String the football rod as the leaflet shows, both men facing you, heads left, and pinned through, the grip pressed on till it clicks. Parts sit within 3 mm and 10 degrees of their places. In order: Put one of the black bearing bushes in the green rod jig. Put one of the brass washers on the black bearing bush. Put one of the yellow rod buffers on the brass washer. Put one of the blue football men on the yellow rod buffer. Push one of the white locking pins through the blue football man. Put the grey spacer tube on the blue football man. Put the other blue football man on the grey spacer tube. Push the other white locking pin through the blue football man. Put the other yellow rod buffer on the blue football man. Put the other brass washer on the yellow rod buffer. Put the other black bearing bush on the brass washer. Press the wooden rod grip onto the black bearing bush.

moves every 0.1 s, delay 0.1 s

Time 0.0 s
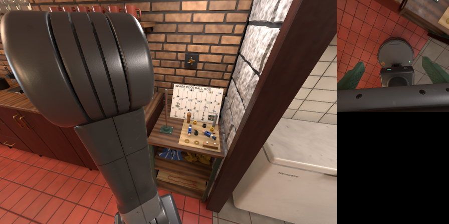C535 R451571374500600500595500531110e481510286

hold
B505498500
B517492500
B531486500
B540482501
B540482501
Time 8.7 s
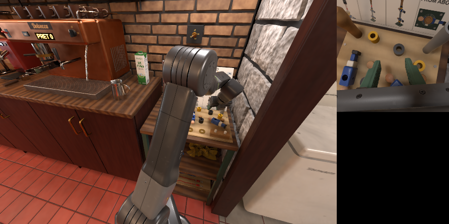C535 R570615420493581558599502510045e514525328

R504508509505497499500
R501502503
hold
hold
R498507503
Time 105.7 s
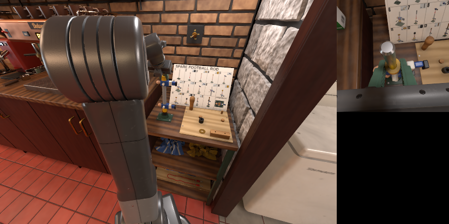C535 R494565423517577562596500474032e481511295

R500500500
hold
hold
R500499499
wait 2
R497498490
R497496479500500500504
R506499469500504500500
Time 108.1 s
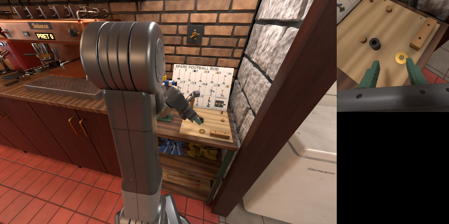C535 R541614388559577524538500408050e486512306

R507510494500505499500
hold
hold
hold
R503506501
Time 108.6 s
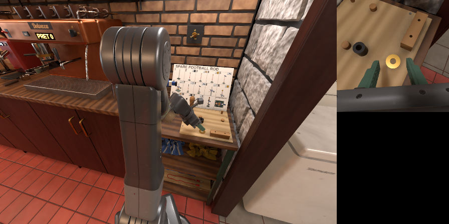C535 R545620386562576518529499404050e488514312

R507513502
R510517503
R509516503
R507513502
R505510501
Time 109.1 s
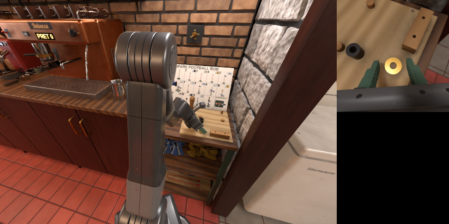C535 R549627387562576518529499404050e491516318

R503506500
R501503500
hold
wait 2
R500500499500500500460
R500500499500500500460
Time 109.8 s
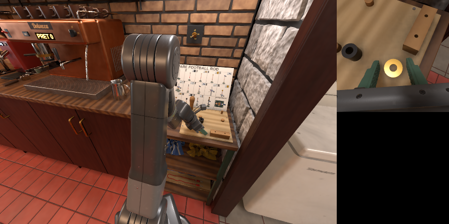C535 R551630387562576518529499404050e492517321

R500500499500500500460
R500500499500500500460
R499500499500500500490
R499500499500500500490
R499500499500500500490
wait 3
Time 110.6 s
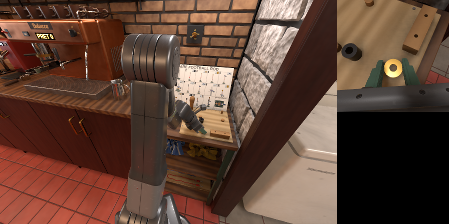C535 R551630387562576519529500404033e492517321

hold
R499489500
R498477501
R493462504
R487453507500499500500
R480449511
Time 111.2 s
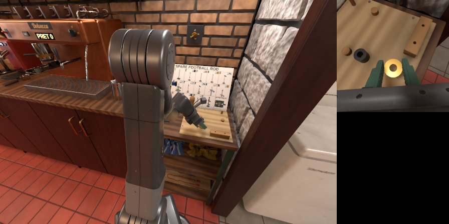C535 R549618389562576519530500404033e489515315

R477451514500498500500
R475452516500498500500
R475452516500498500500
R475452516500498500500
R475452516500498500500
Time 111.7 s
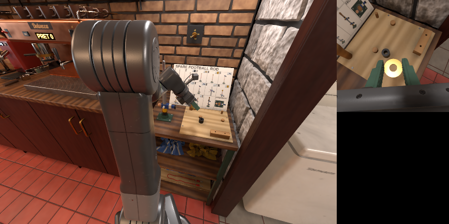C535 R536592397561577521533500406033e484512303

R475452516500498500500
R475452515500498500500
R475452515500498500500
R476452516500498499500
R476453516500498500500
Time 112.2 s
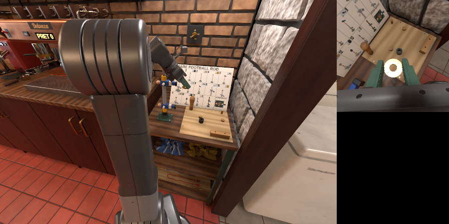C535 R523566405560577524537500407033e481511301

R475453516500498500500
R475452516
R474454517500498500500
R468463520500498500500
R463475522501498499500
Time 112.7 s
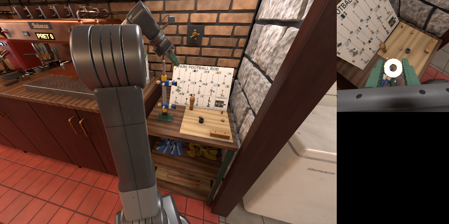C535 R508541414559577525540500408033e478513309

R467489520501498499500
R477497514
R489500507
R496500502
R500500499
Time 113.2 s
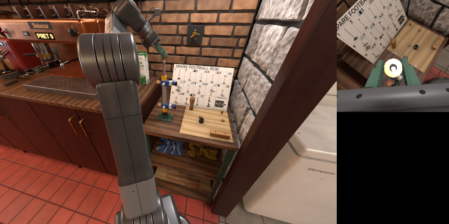C535 R496537422559576527542500409033e473517319

hold
R501500499
R501504499
R500509499
R500512498
R500514499
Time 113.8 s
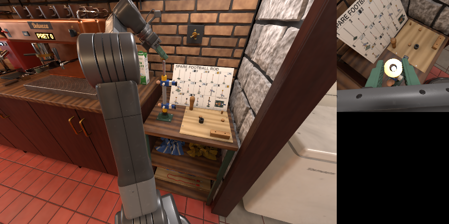C535 R496539423559576527542500409033e473516319

R500522499
R500531499
R500534498
R500531499500499501500
R500523499
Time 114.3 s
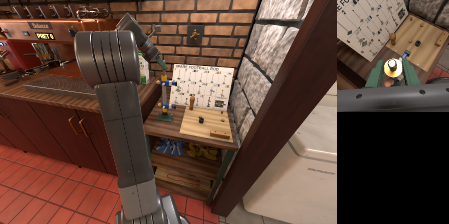C535 R496552422559576527542500409033e473516316

R500514499
R500506498
hold
hold
hold
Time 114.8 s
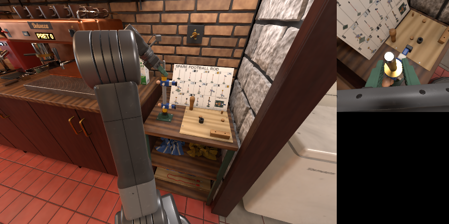C535 R496560422558576528543500410033e473515316

R500500499500500500515
hold
hold
hold
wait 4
R492497495
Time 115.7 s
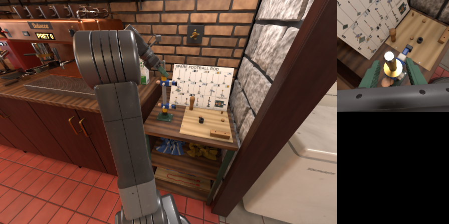C535 R496560422558577527543500410048e473515316

R484497490
R482502480498497502500
R488509472497494505500
R501517466495490507500
R514525464494487509497
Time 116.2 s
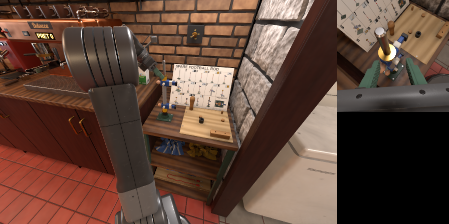C535 R490561415555579528547499411048e474513308

R522530465494486509500
R525531468495486508500
R528532476497485506500
R532532484499484503500
R536533492501485501500
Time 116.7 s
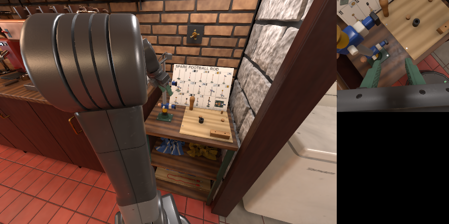C535 R501577399535588532568500427045e481510289

R538533499503486499500
R539532504504486498500
R539531507505486497500
R539531508505486497500
R539531508505486497500
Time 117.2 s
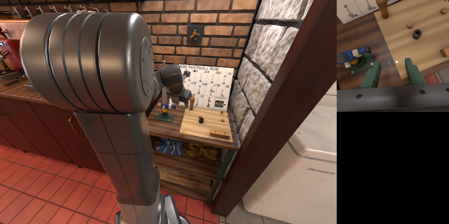C535 R521595398525586545586503449045e483510290

R539531508505486496500
R538531507505487496500
R537531507505487497500
R536529507505487497500
R529522506504489497500
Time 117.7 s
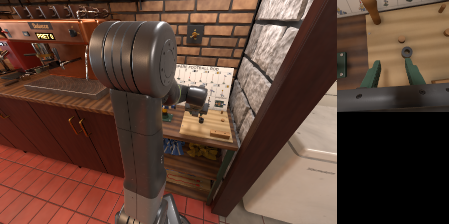C535 R542612402516580558596502472045e490512305

R519514503503493498500
R508507501502496499500
hold
hold
hold
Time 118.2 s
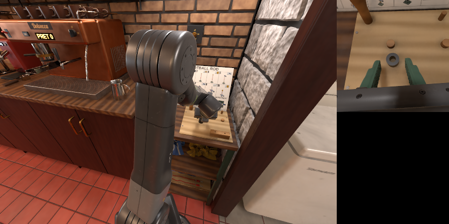C535 R551620404510576564599500484045e498515312

hold
hold
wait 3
R499506503
R500513507
R501517510
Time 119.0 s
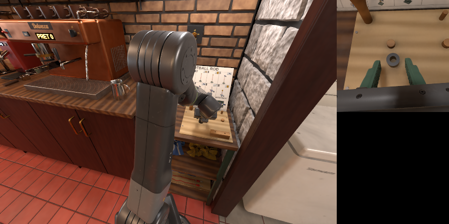C535 R551621405510576564599500484045e498515313

R501516510
R500514508
R500511505
R500506502
hold
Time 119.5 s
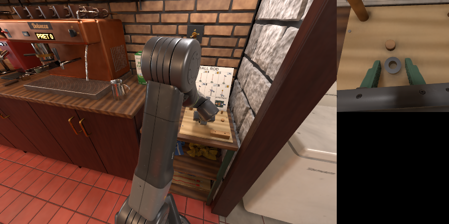C535 R552629409511576564599500484045e502518321

hold
R499499499499500500460
R499499500499500500460
R499500500500500500460
hold
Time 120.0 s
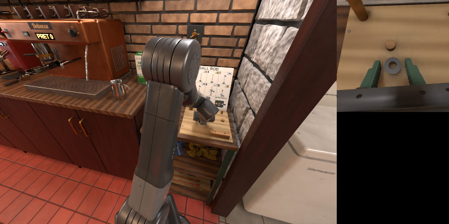C535 R552629410510577563599500484045e502519321

hold
R499499499500500500469
hold
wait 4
R499489499
R498477500
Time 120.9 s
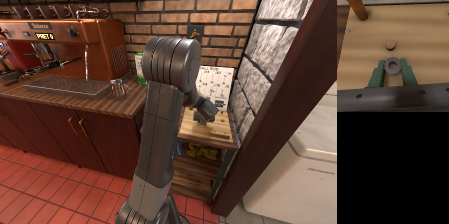C535 R552629410510577563599500484028e502519321

R493463501
R487454503
R480449504500499500500
R476450505
R474451505500499500500
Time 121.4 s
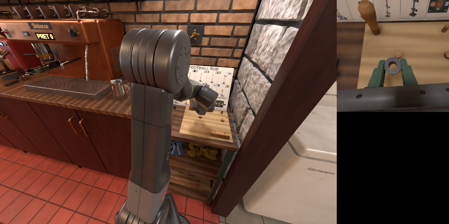C535 R547610411510577563599500484028e494514310

R473451506
R473452506501498500500
R474452506
R474451506500499500500
R474451506500499500500
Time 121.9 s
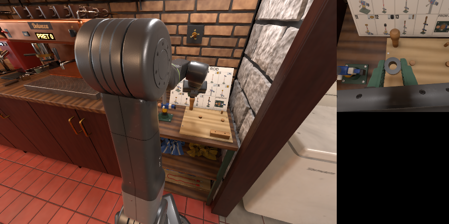C535 R533584414509577564599500486028e486511298

R474452506
R474452506500498500500
R474452506
R474452506
R473452506500499501500
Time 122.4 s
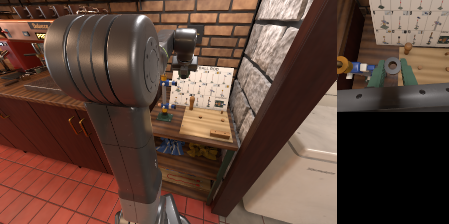C535 R519558417508577563599499488028e483510293

R471454506500498501500
R464464508500498500500
R459476510
R463488509500499500500
R473497505
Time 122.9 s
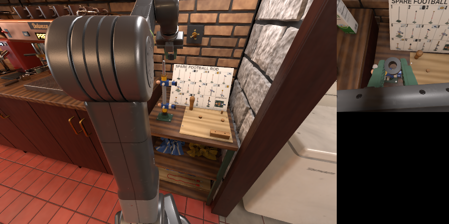C535 R501537422507577563599500490028e482511296

R486500502
hold
R500500500
hold
hold
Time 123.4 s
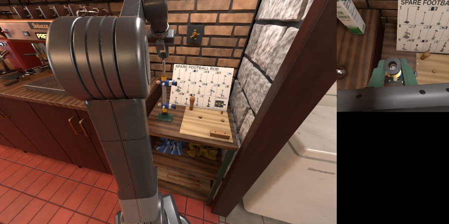C535 R494536423506577563600500491028e481511297

hold
hold
R501500499
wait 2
R500499499
hold
R500502499
R500507499
R499511499
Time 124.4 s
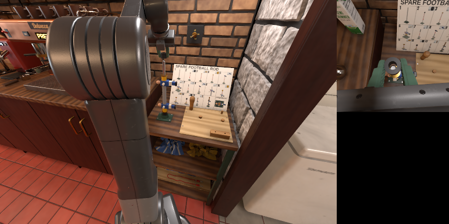C535 R494537423506577563600500491028e481511297

R499512499
R500517499
R500526499
R500531499
R500532499
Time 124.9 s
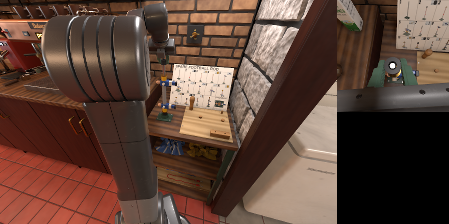C535 R494546423506577563600500491028e481511295

R500527499
R499518499
R499509499
R500503499
hold
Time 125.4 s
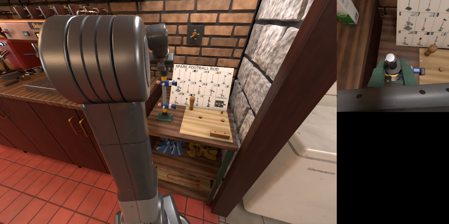C535 R494558423506577563600500491028e481511294

hold
R500500500500500500514
hold
hold
hold
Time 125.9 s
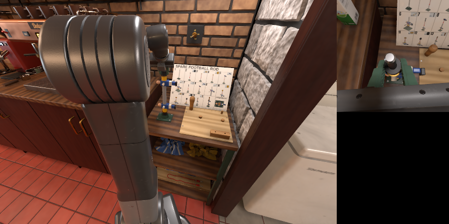C535 R494558423506577563600500491028e481511294

hold
hold
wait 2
R499498490
R499498480
R504502471501499500500
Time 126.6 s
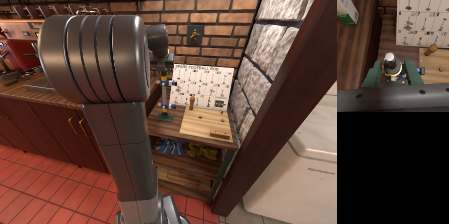C535 R494558422506577563600500491042e481510293

R512511469
R521524474500499500500
R528534483500499500500
R531539490500499500500
R532540494501499500500
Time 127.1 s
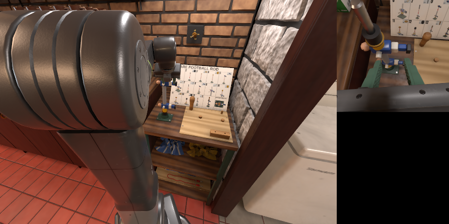C535 R502567409505576564600500493042e482510282

R531541502501499500500
R529541510500499500500
R528540518500499499500
R526538522501499499500
R525537525501498500500
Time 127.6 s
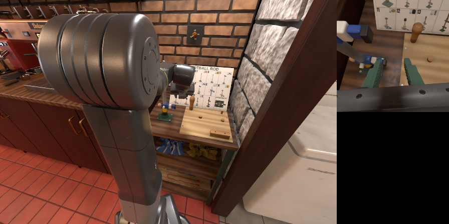C535 R519589412503576565600500495042e484511294

R525536526
R525536526501499499500
R524536525501499499500
R524536525501499500500
R523534524501499500500
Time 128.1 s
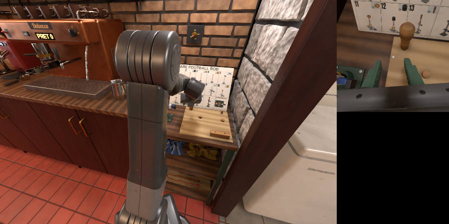C535 R532610426501575566600500498042e493516318

R518526518
R511517512
R505507505
hold
hold
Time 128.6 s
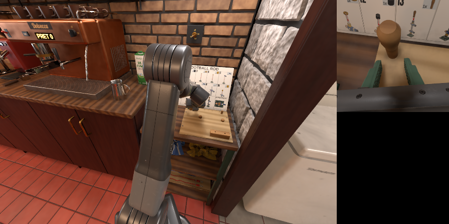C535 R541622435501575567600500499042e500523332

hold
R500500499500499500500
hold
R500500503
R499502510
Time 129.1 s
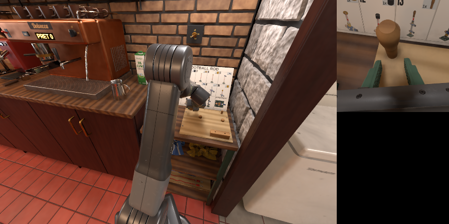C535 R541623435500574567600500500042e501523332

R499505515
R499506517
R499505515
R499504513
R500502508
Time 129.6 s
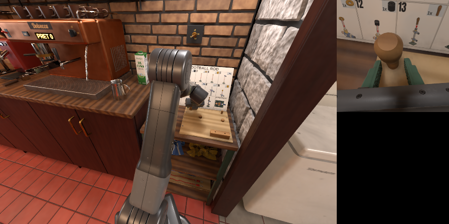C535 R541625442500575567600500500042e502527338

R500500503
hold
R499499499501500500460
R499499499501500500460
R499499499500500500460
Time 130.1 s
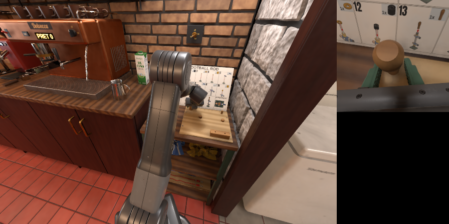C535 R541626445500574567600500500042e502528340

R499499499500500500461
hold
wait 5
R499498498
hold
hold
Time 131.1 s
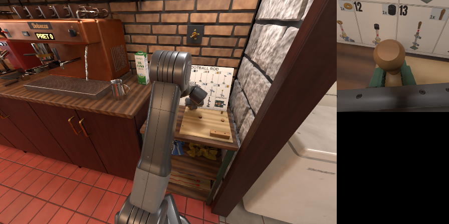C535 R541626445500574567600500500024e502528340

hold
R500489499
R499477499
R497462498
R495453497
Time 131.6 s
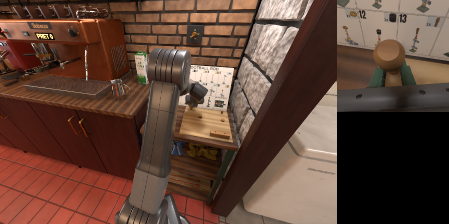C535 R540620445500574567600500500024e501526338

R490448494500501500500
R485448492
R482448492500501500500
R482448491500501500500
R482449491500502500500
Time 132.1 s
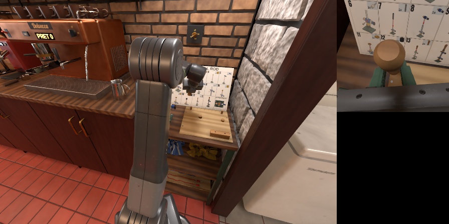C535 R534592442501574567600500498024e494519325

R482449491
R481449491500501500500
R480449490
R479451490500501500500
R478452489
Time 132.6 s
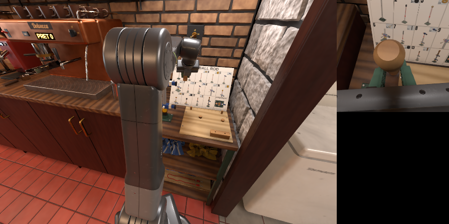C535 R524565437503574567600500496024e488514313

R476452488501501500500
R475453488501502500500
R473454487
R471457486500501500500
R465466483500501500500
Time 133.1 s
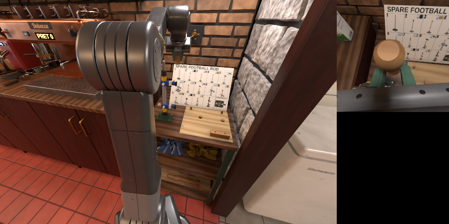C535 R511540431505574567600500493024e484512304

R461477482500501500500
R466489484
R476498488
R488501494
R496500498
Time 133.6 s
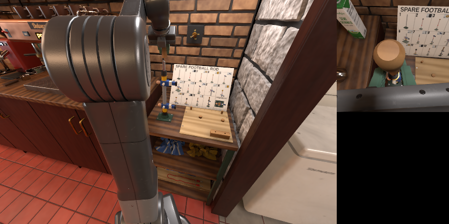C535 R495532423506574567600500492024e481511295

hold
hold
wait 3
R500500500500501500500
hold
hold
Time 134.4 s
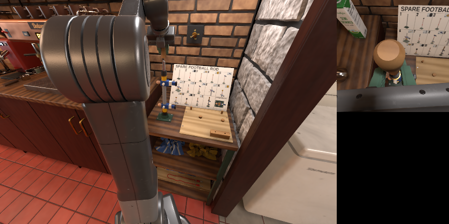C535 R494533423506574567600500491024e481511295

hold
R500505499
R500510499
R500513499
R500515499
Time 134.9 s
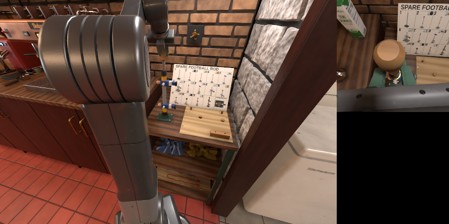C535 R494536423506574567600500491024e481511294

R499522499
R499526499
R500522499
R500514499
R500510499
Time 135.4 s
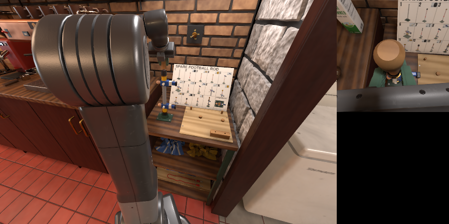C535 R494547423506574567600500491024e481510293

R500508499
R500509499
R500512499
hold
hold
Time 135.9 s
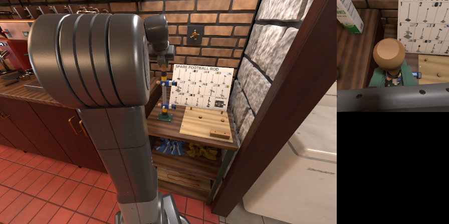C535 R494549424506572569600500492025e482510292

R500510499497500500500
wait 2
R500507499
R500503499
R500500499
R500497499
hold
